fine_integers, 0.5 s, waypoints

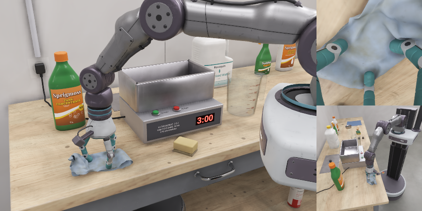R 536 -13 14, 3 0 -100, 80 -60 3, 55, tips 0 -36 123, 30 17 123, -29 16 123. Camera 165 571 461, 31 -86 -40, -94 -34 -1
53559,-1321,1356,27974,13954,407,5509,0,-3567,12310,2957,1707,12304,-2852,1646,12309

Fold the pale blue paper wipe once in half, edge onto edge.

54750,-2202,1238,27972,13962,469,9237,0,-5374,12283,4532,2610,12310,-5119,2924,12156
